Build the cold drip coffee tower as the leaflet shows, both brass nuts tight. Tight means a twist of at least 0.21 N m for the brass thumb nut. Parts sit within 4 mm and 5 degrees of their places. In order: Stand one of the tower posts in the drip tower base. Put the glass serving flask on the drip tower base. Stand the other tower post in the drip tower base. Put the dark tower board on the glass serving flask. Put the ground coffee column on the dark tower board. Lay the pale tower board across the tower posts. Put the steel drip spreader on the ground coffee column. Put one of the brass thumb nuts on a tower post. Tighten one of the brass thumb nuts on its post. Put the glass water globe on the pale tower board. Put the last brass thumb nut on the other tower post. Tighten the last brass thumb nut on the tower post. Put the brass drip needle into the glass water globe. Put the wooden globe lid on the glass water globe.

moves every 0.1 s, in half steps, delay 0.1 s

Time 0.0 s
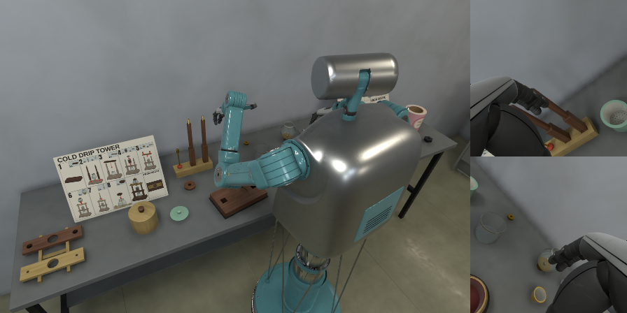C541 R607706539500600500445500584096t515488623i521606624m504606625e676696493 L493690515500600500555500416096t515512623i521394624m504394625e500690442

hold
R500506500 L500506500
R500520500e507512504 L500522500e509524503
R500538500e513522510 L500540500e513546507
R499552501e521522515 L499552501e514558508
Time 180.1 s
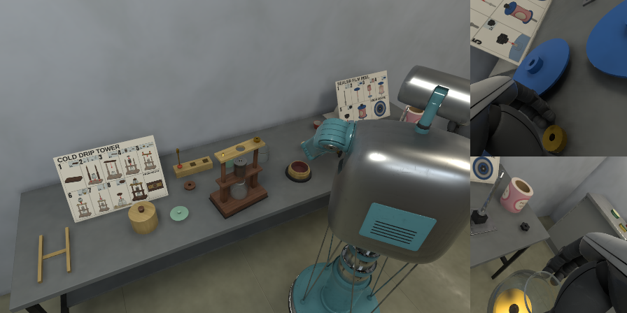C541 R740695514500600500569500573051t515512624i521577626m504578625e772641441 L656771576500600500465500406048t515484624i521423626m504422625e593709506

Lt500496500i500506500m500505500
Lt500496500i500506500m500505500
Lt500496500i500506500m500505500
Lt500496500i500507500m500505500
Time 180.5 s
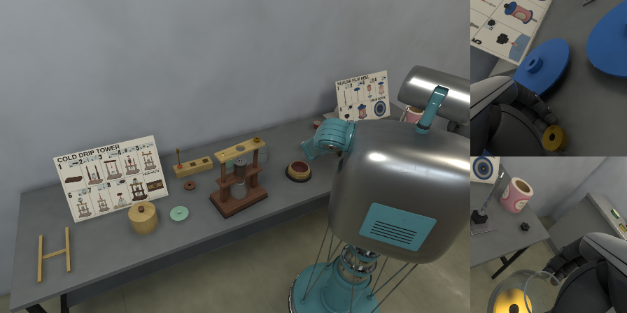C541 R740695514500600500569500573051t515512624i521577626m504578625e772641441 L656771576500600500465500406035t515479624i521430626m504429625e593709506

Lt500496500i500507500m500505500
Lt500496500i500507500m500505500
Lt500495500i500503500m500506500
Lt499500500i500501499m500506500
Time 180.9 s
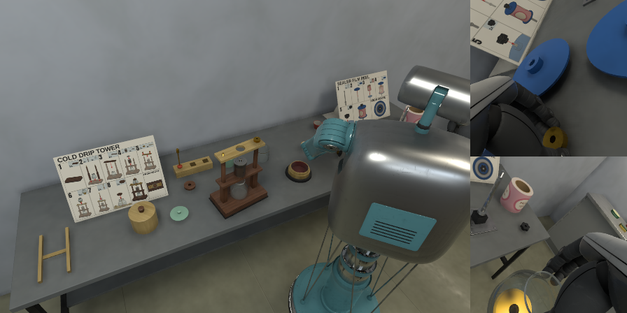C541 R740695514500600500569500573051t515512624i521577626m504578625e772641441 L656771576500600500465500406025t515476625i521437626m504435626e593709506

Lt500498500i500505499m500501500
Lt500493498i500508498m500501498
Lt501487497i499509498m500502498
L500496500t501486497
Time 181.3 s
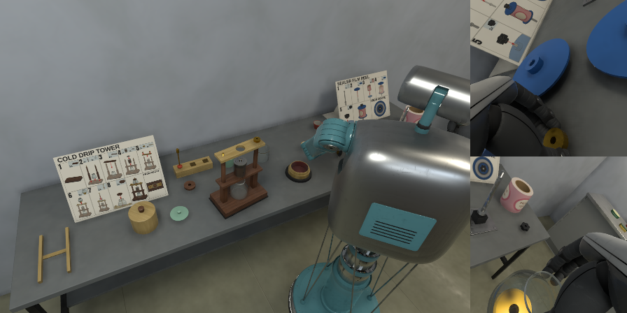C541 R740695514500600500569500573051t515512624i521577626m504578625e772641441 L656771576500600500465500406024t515476625i522438626m504437626e593709506

L500474500t501488497
L499448499i500509497m501503499
L500428494501498499500
L497418489500496500500t502487497i499510497
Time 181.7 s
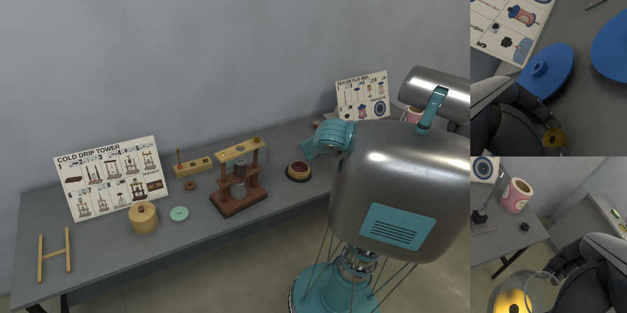C541 R740695514500600500569500573051t515512624i521577626m504578625e772641441 L656764576500600500466500406023t515475624i522438626m504436625e590708507

L496408484500494500500m500504499
L494400480500492500500e482484516
L496396476500490500500e487480518
L496396476499490501500
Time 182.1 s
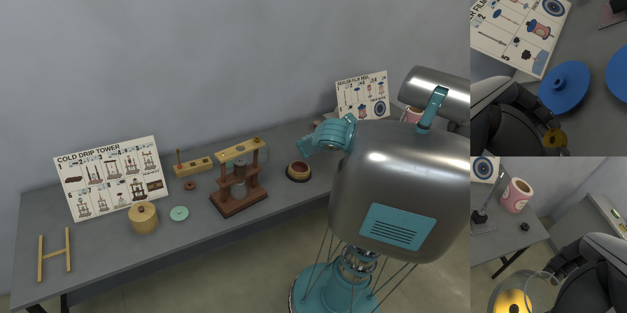C541 R740695514500600500569500573051t515512624i521577626m504578625e772641441 L655747573501600501470501405023t515475624i521438626m504437625e586707509

L497396477499492501500
L496396479499492501500
L494394477500490500500
L496394476499490499500
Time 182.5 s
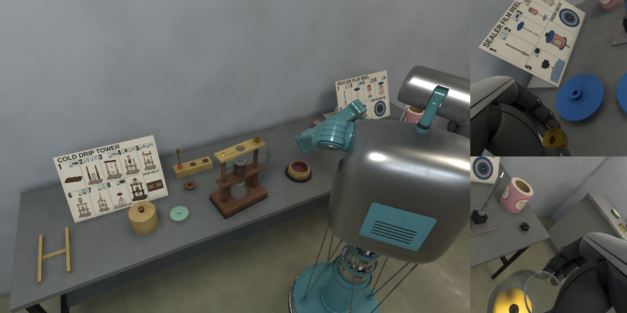C541 R740695514500600500569500573051t515512624i521577626m504578625e772641441 L654723567500600501477501403023t515475624i521438626m504437625e587701514

L496394476497492500500
L497394477499492501500
Rt500514498m501495499 L497394477499492501500e528452534
L498394476500492500500e505418549
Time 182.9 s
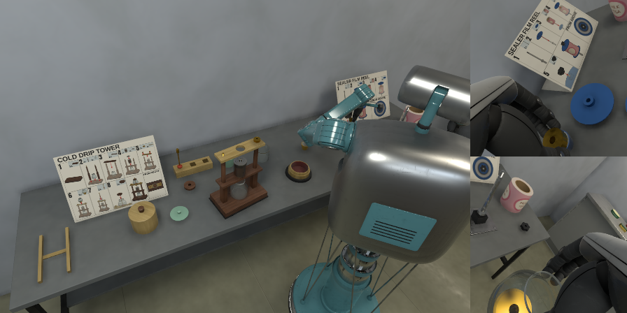C541 R740695514500600500569500573051t515512624i521577626m504578625e772641441 L653702562501600501483501401023t515475624i521438626m504437625e592693520

L497398477500492500500e472376560
L494406480499490501500e461360554
L493424484497492500500e472384534
L496446490497494500500e485422518
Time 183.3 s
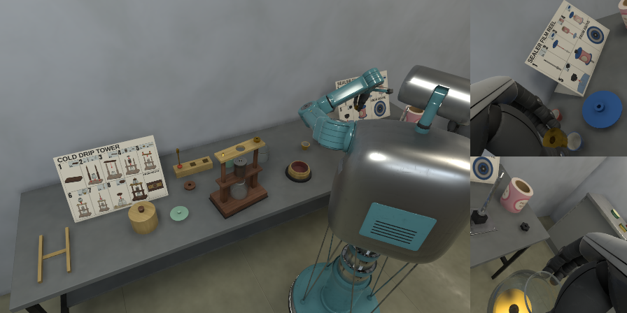C541 R740695514500600500569499573051t515512624i521577626m505579625e772641441 L652681558500600501489501401023t515475624i521438626m504437625e586669530

L499472496e493460507
hold
hold
hold
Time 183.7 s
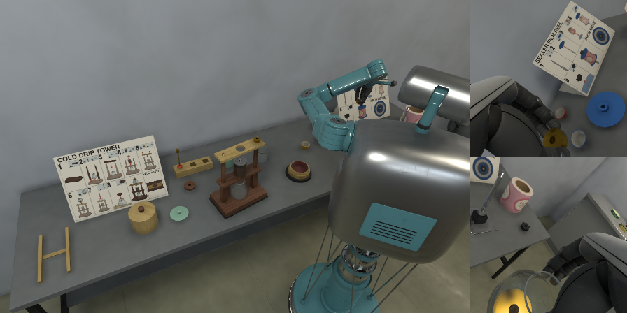C541 R740695514500600500569500573051t515512624i521577626m505579625e772640441 L651676557500600500491500400023t515475624i521438626m504437625e585664530

hold
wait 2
B496505502
B488513505
B479522509
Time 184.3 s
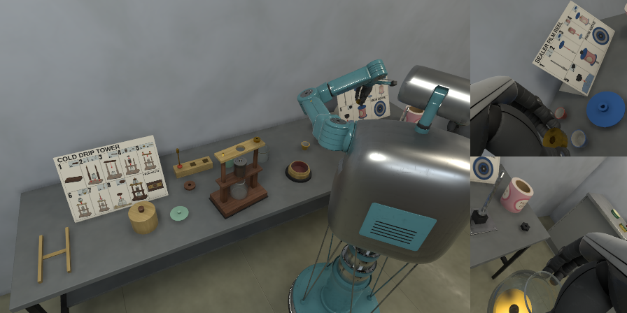C541 R739695514500600500568500573051t515512624i521577626m505579625e769641441 L650677556500600500491500400023t515475624i521438626m504437625e582664529

L493496496501500499500 B472530512
B466537515
B461542516
Rt502514499 B457545517
